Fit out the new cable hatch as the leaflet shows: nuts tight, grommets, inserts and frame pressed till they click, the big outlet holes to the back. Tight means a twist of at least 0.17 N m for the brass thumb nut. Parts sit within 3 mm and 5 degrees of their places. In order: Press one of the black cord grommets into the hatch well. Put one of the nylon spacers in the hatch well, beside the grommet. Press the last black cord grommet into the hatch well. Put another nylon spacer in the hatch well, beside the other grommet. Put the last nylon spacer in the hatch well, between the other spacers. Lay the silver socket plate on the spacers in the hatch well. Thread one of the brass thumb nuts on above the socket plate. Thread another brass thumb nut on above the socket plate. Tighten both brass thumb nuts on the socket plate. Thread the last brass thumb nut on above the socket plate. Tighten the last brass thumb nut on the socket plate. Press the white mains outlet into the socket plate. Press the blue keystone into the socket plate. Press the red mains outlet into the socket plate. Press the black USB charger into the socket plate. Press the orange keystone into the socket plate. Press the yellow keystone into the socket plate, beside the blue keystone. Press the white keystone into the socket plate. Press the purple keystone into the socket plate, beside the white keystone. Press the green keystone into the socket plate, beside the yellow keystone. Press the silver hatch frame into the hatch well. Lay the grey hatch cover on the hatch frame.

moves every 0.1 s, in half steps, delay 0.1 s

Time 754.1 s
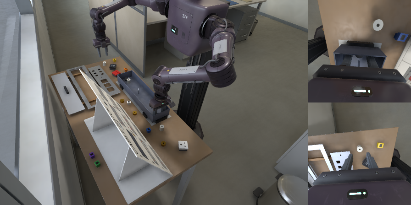C542 R420686569500600500584500555042e472596616 L522702439500600500417500445042e571595398

L503500498
L503486498
L503468498
L503446498
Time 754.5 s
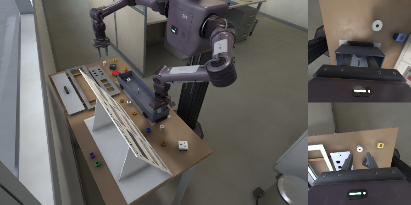C542 R420686569500600500584500555042e472596616 L522700439500600500417500445042e572595398

L504430495
L506434482
L509454464
L510488447
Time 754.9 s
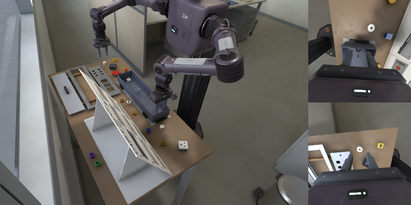C542 R420686569500600500584500555042e472596616 L523686435500600500417500445042e579588396

L513518436e533500497
L515534435e526504496
L512536439e524508497
L511530456e513508499
